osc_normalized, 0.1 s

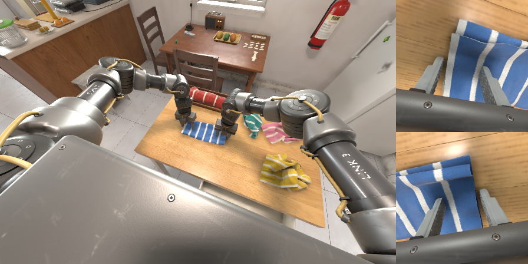R 538 40 854, 0 4 -100, 6 -100 -4, 55. L 525 258 854, 0 -5 -100, 6 -100 5, 57. Base. Camera 114 26 1520, 50 20 -84, 37 -93 0

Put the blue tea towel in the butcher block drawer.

[0.000, 0.000, 0.000, 0.000, 0.000, 0.000, 0.00, 0.000, 0.000, 0.000, 0.000, 0.000, 0.000, -0.04, 0.000, 0.000, 0.000]
